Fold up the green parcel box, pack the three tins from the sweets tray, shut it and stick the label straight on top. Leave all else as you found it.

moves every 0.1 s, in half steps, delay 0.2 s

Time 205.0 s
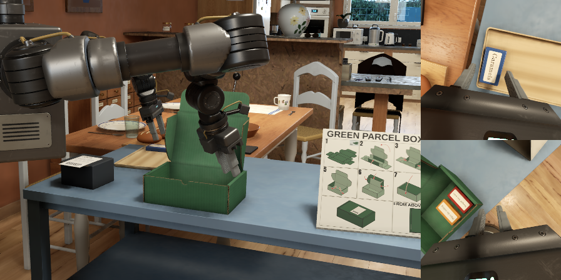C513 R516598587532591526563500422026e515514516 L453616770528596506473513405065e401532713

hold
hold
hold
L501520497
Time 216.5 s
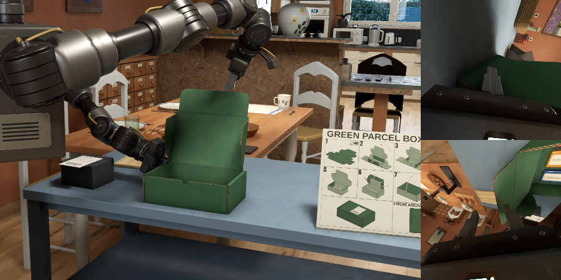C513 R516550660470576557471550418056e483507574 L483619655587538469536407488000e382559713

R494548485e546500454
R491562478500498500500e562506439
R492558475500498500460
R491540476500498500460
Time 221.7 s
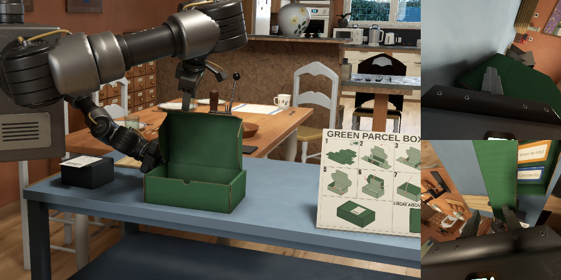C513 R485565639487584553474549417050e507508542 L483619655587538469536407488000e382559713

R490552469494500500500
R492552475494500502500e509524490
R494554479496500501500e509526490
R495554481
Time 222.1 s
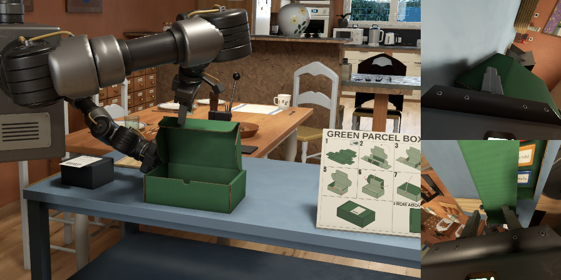C513 R483573633487586550474545415050e509513539 L483619655587538469536407487000e383559713

R495554483502500499500
R495554481504500499500
R495552481506500498500
R495552481507500497500
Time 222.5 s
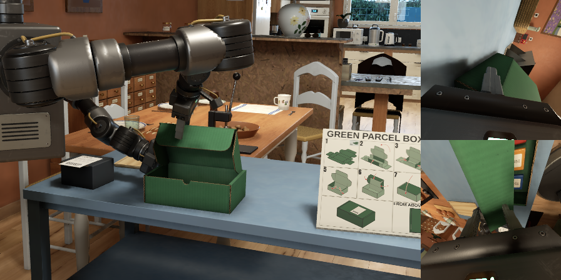C513 R482583629486586549474544414050e511519536 L483619655587538469536407487000e383559713

R495552481508500499500
R495554483
R495554483500500500500
R495552481490500502500
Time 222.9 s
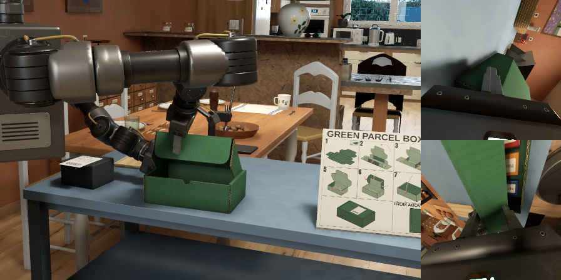C513 R480592624487584552474548416050e513527531 L483619655587538469536407487000e382559713

R495546481483500505500
R496536484479500506500
R497528488481500505500
R499522492484500504500
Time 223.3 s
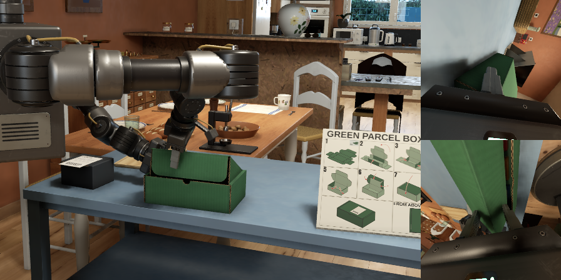C513 R479601620486587547473542413051e513531533 L483619655587538469536407487000e382559713

R499520492487500505511
R497518488487500505500
R496514484489500504522
R493510483488500503500
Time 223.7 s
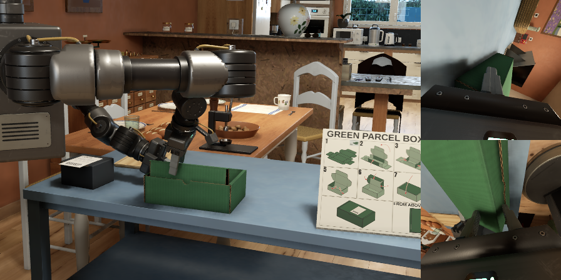C513 R479605619483591538472533410060e512531536 L483619655587538469536407488000e382559713

R494512485490500502500
R495518487490500502500e496496512
R499526492493500503500
R500528496493500503500
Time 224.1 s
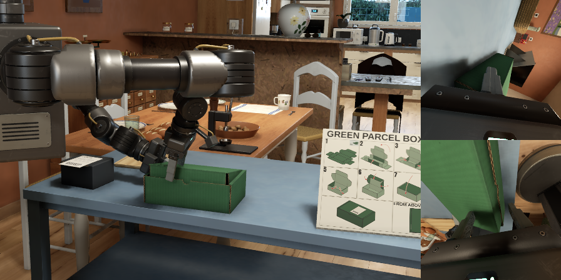C513 R478607616481593532472526408075e511530537 L483619655587538469536407488000e383559713

R499526498493500503500
R499516498
hold
hold
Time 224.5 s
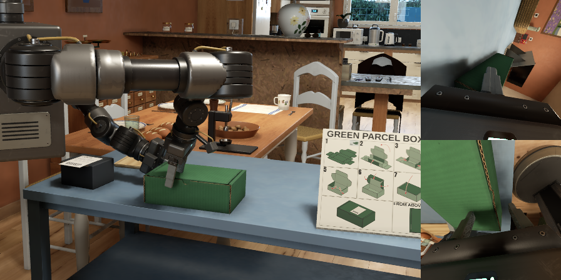C513 R478612615479594528471521407075e510532539 L483619655587538469536407488000e383559713

R519458495500496496461 L490470513
R544420491503488490500 L481438523500500500536
R583418487506478483500 L476412522
R610454478508470477500 L478406509498498501500e460442518
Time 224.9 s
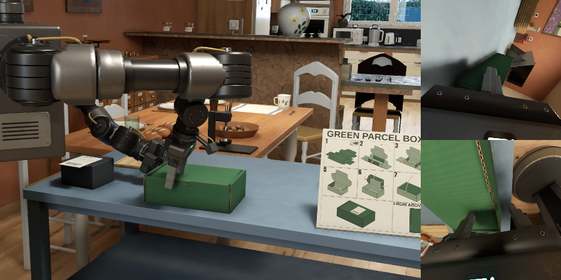C513 R480608615480594528473522406075e511527538 L482616657587538469536407488000e379555714

R632482474509466473500 L484408491494492502500e473452513
R641488475508464471500 L489416478488486503500e487460510
R642488474507464469500 L490420469484482504500e500470504
R638488474507464469500 L489424466483480505500
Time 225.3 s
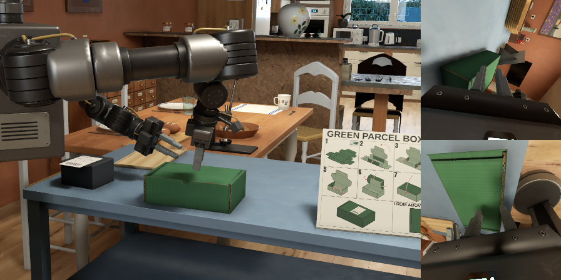C513 R500599611489595529495529404036e513519530 L478599658588538471537407491035e373546717

R632488474505464470500 L488424464482480503500
R628490476504466471500e500476483 L491428465484480502500
R587492485503478480500e499484492 L496452478488488503500
R543496494 L498478490
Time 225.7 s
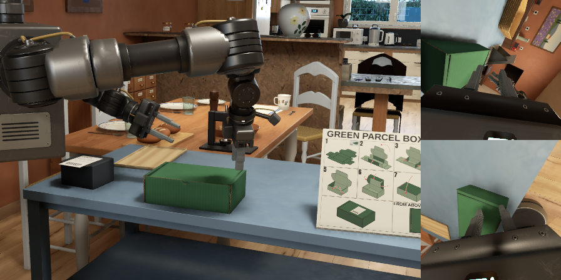C513 R526597606500595532524531408036e513515525 L476584652590537478539408506036e375541717

hold
hold
hold
hold
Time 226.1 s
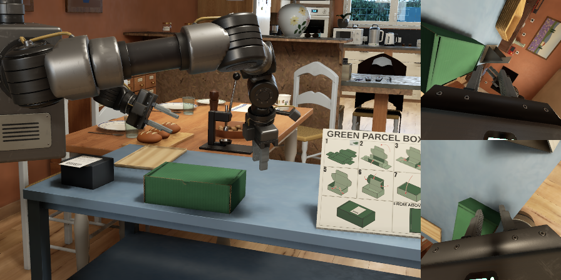C513 R534596604504595532532530410036e513514525 L475580650591537480540409511036e377540717

hold
R498502501 L502500499
hold
hold
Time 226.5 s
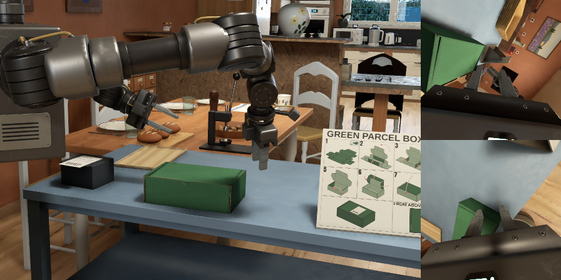C513 R534596604504595532532530410036e513514525 L475580649591537480540409511036e377540717

hold
B499500501
L499500498 B493500507
L499500498 B481500519
